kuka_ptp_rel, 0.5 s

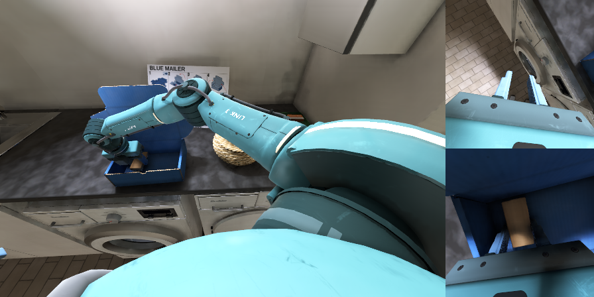R joints 91 3 -115 54 -92 73 -89, 608 -75 26, 20 -22 -95, -62 -79 5, 44. L joints 76 64 -76 128 -118 85 -111, 443 250 125, 43 4 -90, 10 -99 1, 33. Torso joints 480. Base. Head -43 44. Camera 89 -56 481, 53 -49 -69, -68 -73 0

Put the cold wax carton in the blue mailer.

R: PTP_REL {A1 -0.47, A2 -0.08, A3 -0.28, A4 -0.07, A5 -0.40, A6 -0.47, A7 0.25}
R: GRIP(55.6)
